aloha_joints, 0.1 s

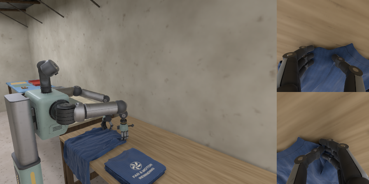R joints 87 14 -107 67 -72 5 -104, 610 -103 18, 0 1 -100, -39 -92 -1, 0, tips 0 -5 142, 23 0 143, 0 11 146, -23 2 144. L joints 88 20 -109 67 -71 6 -116, 624 159 20, 1 -1 -100, 27 -96 1, 49, tips 0 34 145, 23 -32 147, 0 -33 146, -23 -32 146. Torso joints 722. Base. Camera -305 -1176 804, 69 68 -24, 70 -71 1
[1.539, 0.349, -1.900, 1.165, -1.233, 0.103, -2.029, 0.39, 0.000, 0.034, 0.145, 0.023, -0.032, 0.147, 0.000, -0.033, 0.146, -0.023, -0.032, 0.146, 1.520, 0.252, -1.869, 1.161, -1.260, 0.079, -1.812, 0.00, 0.000, -0.005, 0.142, 0.023, 0.000, 0.143, 0.000, 0.011, 0.146, -0.023, 0.002, 0.144, 0.722, 0.000, 0.000, 0.000]

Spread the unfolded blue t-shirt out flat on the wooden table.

[1.535, 0.346, -1.902, 1.156, -1.229, 0.105, -2.035, 0.39, 0.000, 0.035, 0.145, 0.023, -0.033, 0.147, 0.000, -0.033, 0.146, -0.023, -0.033, 0.146, 1.515, 0.251, -1.871, 1.156, -1.255, 0.079, -1.815, 0.00, 0.000, 0.008, 0.135, 0.023, -0.001, 0.143, 0.000, -0.001, 0.142, -0.023, -0.001, 0.142, 0.722, 0.000, 0.000, 0.000]
